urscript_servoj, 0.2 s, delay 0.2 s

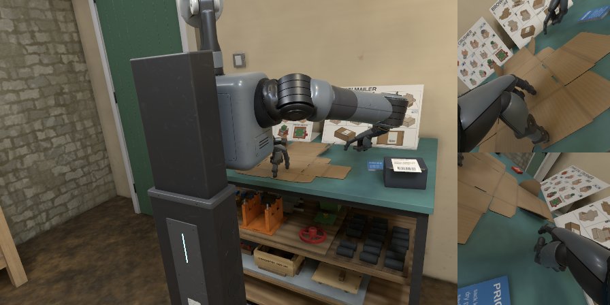R joints 54 56 -55 65 109 -57 -56, 670 -295 13, 2 2 -100, 49 87 2, 0, tips 30 82 86, 32 130 105, 6 44 75, -13 40 66. L joints 26 27 -70 125 -3 -97 79, 406 -24 18, 1 -1 -100, -100 1 -1, 54, tips 16 2 124, 28 -94 126, 6 -44 75, -13 -40 67. Torso joints 610. Base. Camera -665 -506 482, 79 53 -30, 53 -84 -10
servoj([0.9403, 0.9794, -0.9585, 1.1304, 1.8955, -0.9869, -0.9734]) # right
rq_move(255) # right
set_thumb([0.030, 0.082, 0.086]) # right
set_index([0.032, 0.130, 0.105]) # right
set_middle([0.006, 0.044, 0.075]) # right
set_ring([-0.013, 0.040, 0.066]) # right
servoj([0.4544, 0.4752, -1.2196, 2.1812, -0.0575, -1.6998, 1.3717]) # left
rq_move(111) # left
set_thumb([0.016, 0.002, 0.124]) # left
set_index([0.028, -0.094, 0.126]) # left
set_middle([0.006, -0.044, 0.075]) # left
set_ring([-0.013, -0.040, 0.067]) # left
set_torso([0.610])
set_base([0.000, 0.000, 0.0000])

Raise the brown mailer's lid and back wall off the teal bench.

servoj([0.9662, 0.8679, -0.9912, 1.0559, 1.8497, -0.9424, -0.9523]) # right
set_index([0.032, 0.136, 0.102]) # right
set_ring([-0.013, 0.040, 0.067]) # right
servoj([0.4492, 0.4740, -1.2412, 2.1441, -0.0578, -1.6792, 1.3763]) # left
set_thumb([0.019, 0.002, 0.124]) # left
set_index([0.028, -0.095, 0.125]) # left
set_ring([-0.013, -0.041, 0.066]) # left
set_torso([0.609])
set_base([0.000, 0.000, 0.0005])
